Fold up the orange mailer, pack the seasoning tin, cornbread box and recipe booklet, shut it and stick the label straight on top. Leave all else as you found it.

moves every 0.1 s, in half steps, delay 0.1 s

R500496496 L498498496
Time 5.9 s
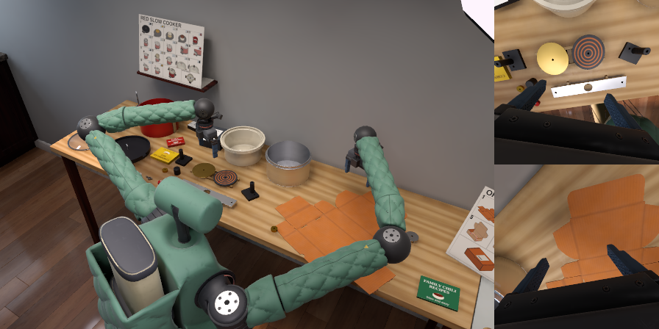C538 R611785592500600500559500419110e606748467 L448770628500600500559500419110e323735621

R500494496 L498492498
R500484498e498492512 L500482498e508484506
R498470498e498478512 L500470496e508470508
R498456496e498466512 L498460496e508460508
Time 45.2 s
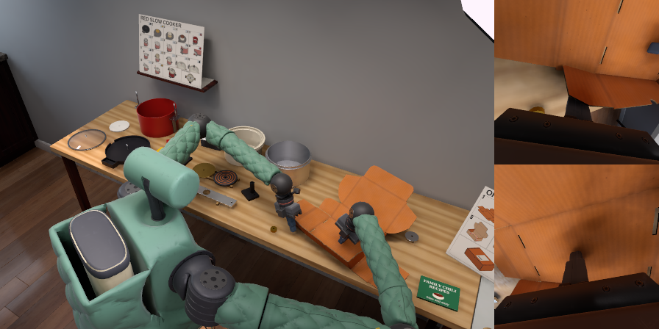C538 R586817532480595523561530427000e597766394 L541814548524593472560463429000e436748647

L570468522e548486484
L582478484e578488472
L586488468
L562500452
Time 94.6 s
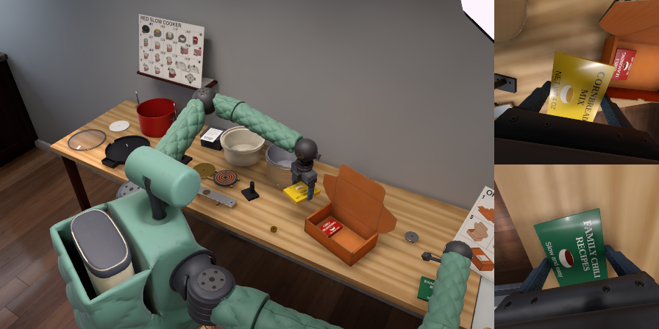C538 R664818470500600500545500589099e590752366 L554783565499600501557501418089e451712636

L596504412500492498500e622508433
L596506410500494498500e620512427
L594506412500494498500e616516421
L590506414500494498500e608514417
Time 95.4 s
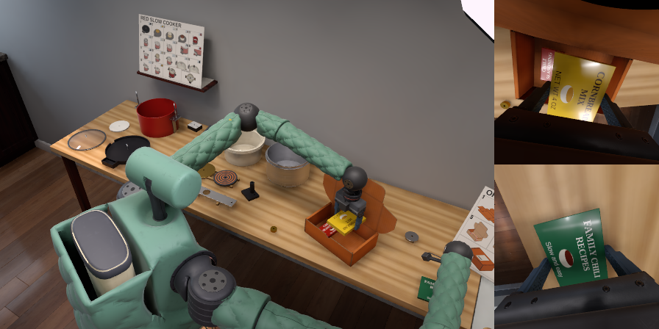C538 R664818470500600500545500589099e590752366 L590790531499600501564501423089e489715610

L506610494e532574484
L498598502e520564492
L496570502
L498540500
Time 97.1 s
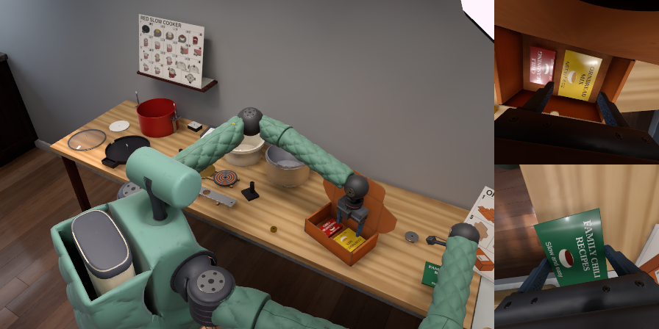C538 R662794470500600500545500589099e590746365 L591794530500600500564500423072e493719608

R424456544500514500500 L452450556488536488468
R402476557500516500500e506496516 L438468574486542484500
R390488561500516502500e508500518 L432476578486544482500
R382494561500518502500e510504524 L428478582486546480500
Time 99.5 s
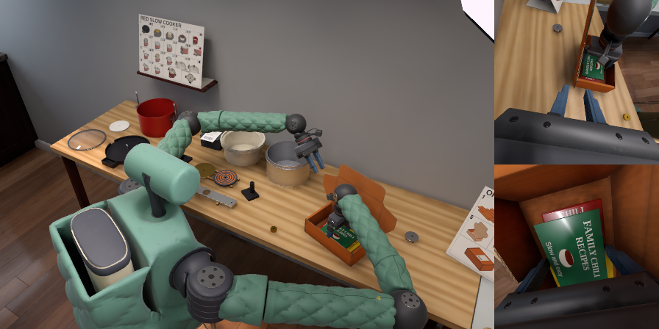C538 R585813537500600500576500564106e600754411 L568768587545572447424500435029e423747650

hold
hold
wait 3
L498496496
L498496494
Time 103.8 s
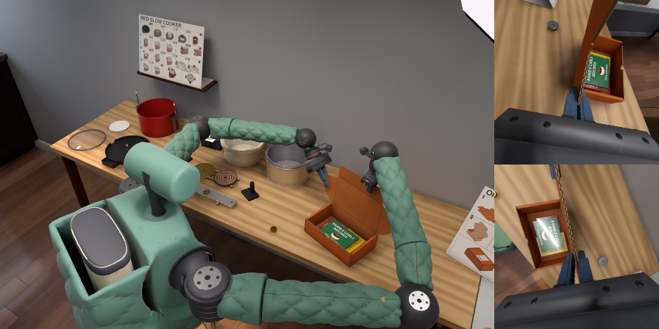C538 R607754538507594532574473562009e600734402 L578780576544572446423499436002e434752647

R482510484556500436497e475532396
R486512490550498440500 Le510502496
R486518490544498446516e480558436 Le510504496
R480514488532500460500
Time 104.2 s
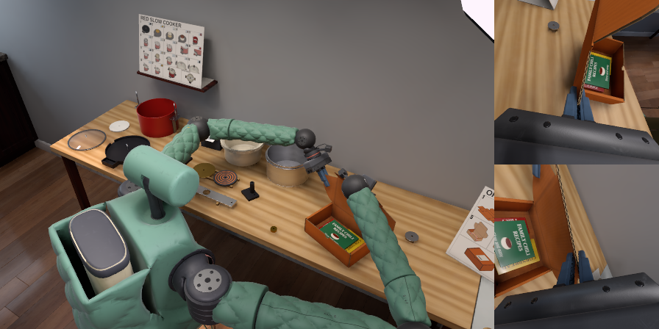C538 R604756535544563563549424542006e595739379 L578780576545572446423500436002e434753647

R472512482516504478522
R472518482502504492500
R478532486496502502500
R486540492494500506500
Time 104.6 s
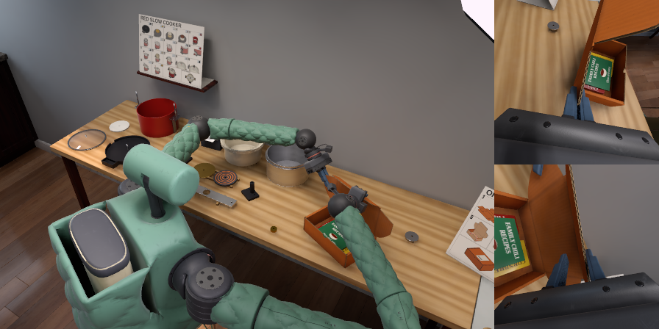C538 R599760532554550568539414533032e592747372 L578780576544572447423500436002e435752647

R494542496494500508500
R498538500492500508500
R502530504
R500506502494502506500
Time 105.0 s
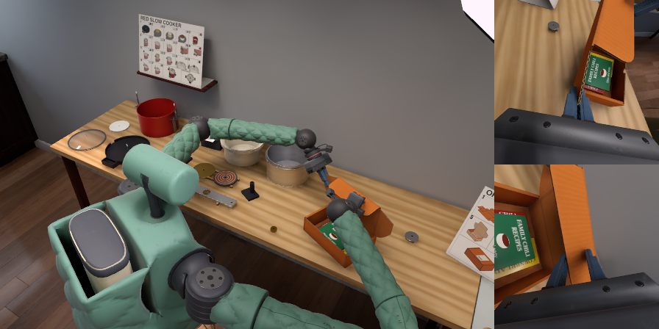C538 R598767531551554566542417536033e592749371 L578780576544572447423499436002e435752647

R496480498490502512500
R508452486484500518500e506460510 Le504512498
R526426468480500524500e500444498 L494508500500500500510e504512498
R542436448482492536500 L494508500500500500505
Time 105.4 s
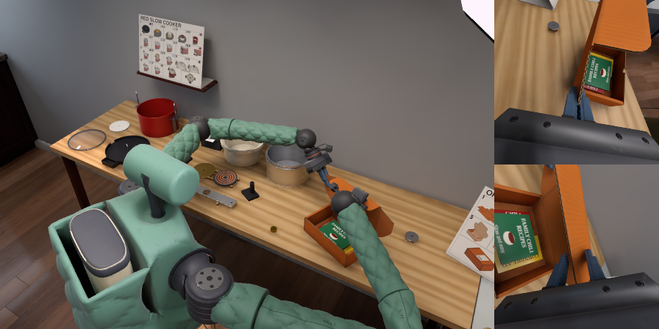C538 R601759528545566560551426543032e592742371 L578780576545571446423499436002e434752647

R550468436488480550500
R558492430496474558508 L498506498
R570514448498476568500
R584536470496478578500
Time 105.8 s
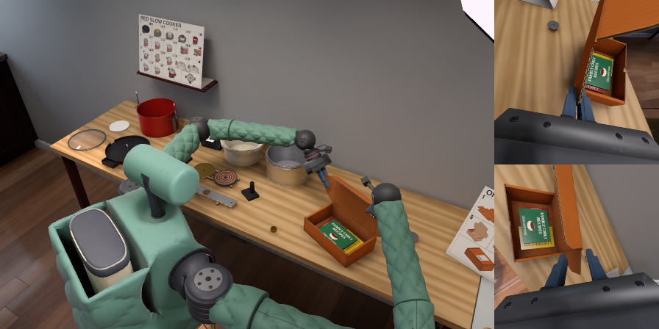C538 R614756515504580560569454557040e588741361 L578782576544572446423499436005e434753647

R584552490492484580500
R578556498488490580500e536538592
R552542498488496558500
R520518498494498526500
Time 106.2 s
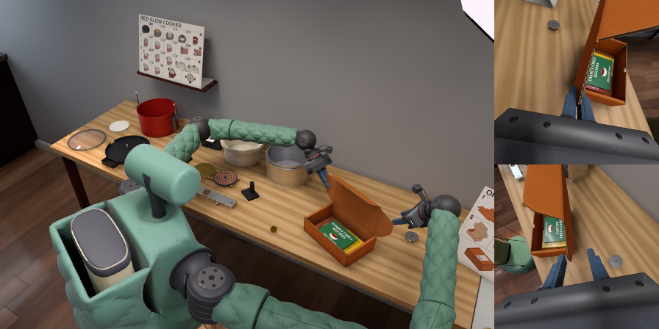C538 R630767513459573554577496564040e592747371 L578782576544572446423499436005e434753647

hold
L494494498500500500500
hold
hold
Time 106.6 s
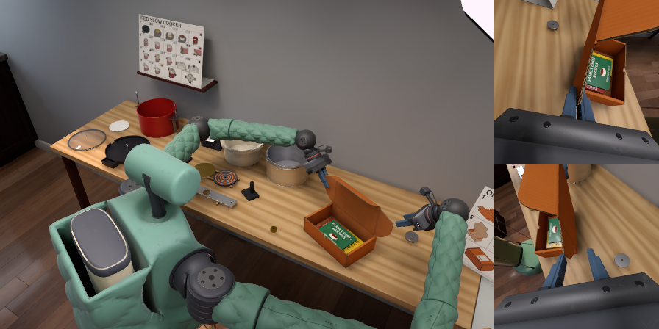C538 R631768512455572553576501565040e593748375 L578781576544572446423499436005e434753647

hold
R498500506 L498500502
L496500504
hold
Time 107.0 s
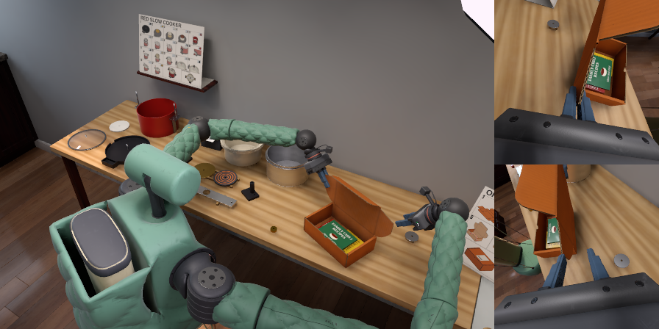C538 R631768513455572552576501565040e594749375 L578782577544572446423498436005e434753647

hold
hold
R474502484502510498500 L502496496502510498500
R454512474504520496491 L506496492504518496500
R456524488 L504496492502512496500
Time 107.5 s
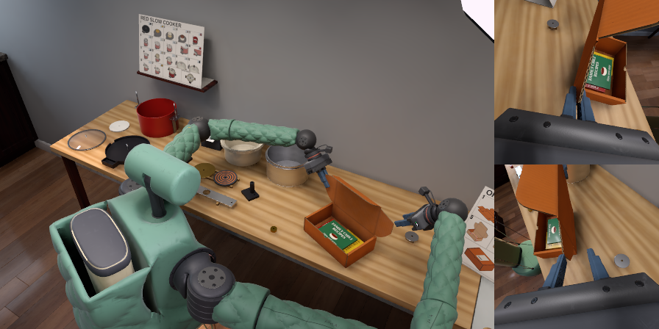C538 R630769512457572554578500562040e592749372 L578782577542572445421499438005e435753647

R466532518500504500479 L500496498502504498500
R472540538e512514532
R476540538500500500489
R480530528
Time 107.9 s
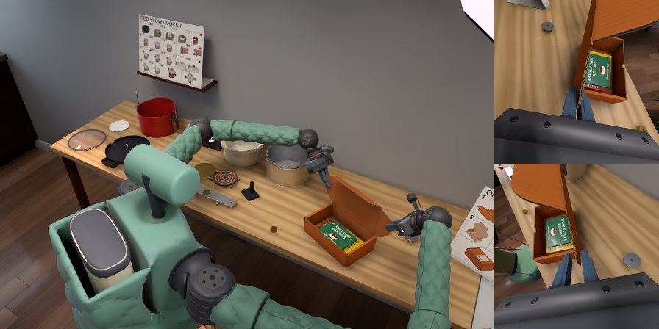C538 R622776514461572557582499557019e591751368 L579782576541572444418501443005e437754646

R480522518500504500500 L494496496500496498500
R482510506504528502500 L490496492496474496500
R482502496506552502500 L486496490494448496500
R480494492508560502500e476490446 L486496488496440494500e468474512
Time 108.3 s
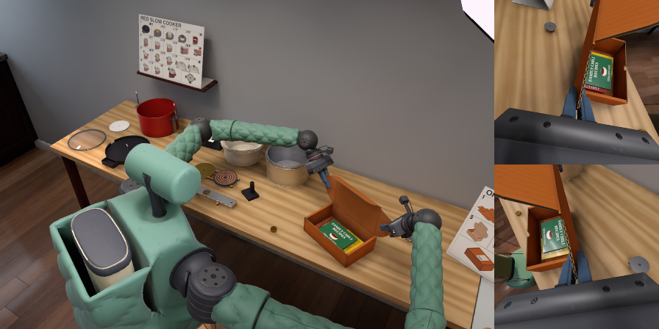C538 R618782518468571563589499546006e588753363 L579782575548571448426501433005e432752648

R480494496508558502500 L488496488496442492500e482482506
R484498498508556502500 L490498490496444494500e494502502
R486500500508556500497 L492500490496444494500e506516498
R486498502506554500500 L496498488496446492500
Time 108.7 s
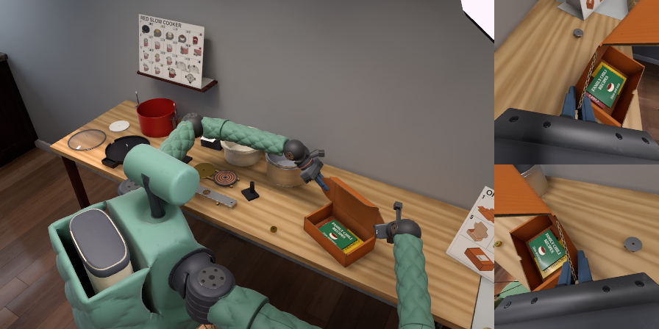C538 R615782517494567574600499509006e584750355 L576782572567567469457502410006e428749649

R484496504506552500500e500512502 L498496486498446492500
R482496504508552498504e502540508 L498498486498446492500
R482496504510552500500e506554520 L498496488500446492500
R482498508510556500500 L500498486500442492500
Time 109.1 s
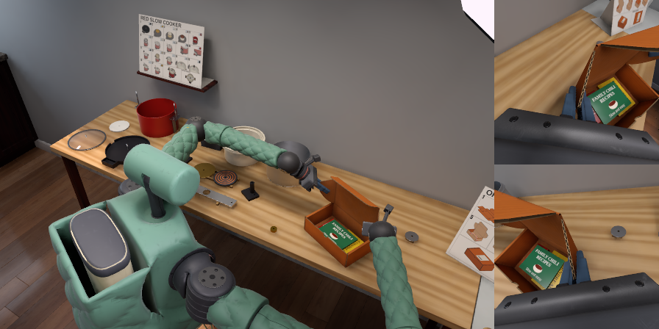C538 R612782518528563572594498466002e583754353 L576782569578563500500501400006e435756646

R482498512510564498500 L502498484500434492500
R484498514508568496500 L502498484502432492500e608524451
R486498514506570496500 L504498484504430494500e618518441
R486496516504570496500 L506498484504428496500e624516431
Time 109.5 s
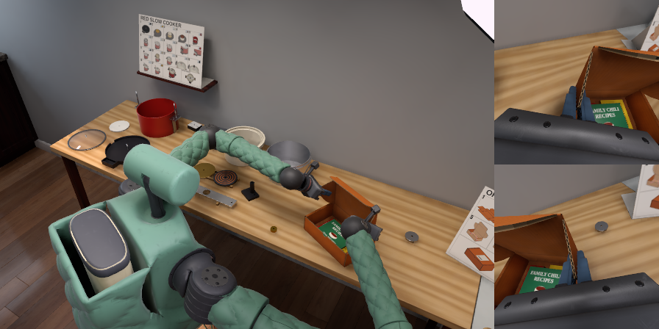C538 R610782519556559559573500431005e587760362 L577782567575558532539500408005e450760640

R488496512502552498500 L504498488502448498500e590512446
R490496506500524498517 L500498494502476500517
R498496496498480500500 L492496504500518502500
R504498488496442502500 L486496512498558504500e406496554
